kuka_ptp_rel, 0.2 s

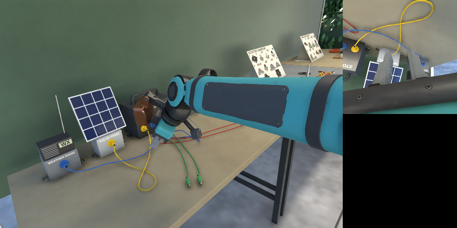R joints 29 -14 112 19 47 -56, 595 -234 166, 61 -7 -79, -23 94 -26, 28. Camera 216 217 500, 52 -76 -39, -84 -53 -9

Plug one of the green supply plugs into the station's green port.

PTP_REL {A1 0.39, A2 0.10, A3 -0.07, A4 0.77, A5 0.60, A6 -1.65}
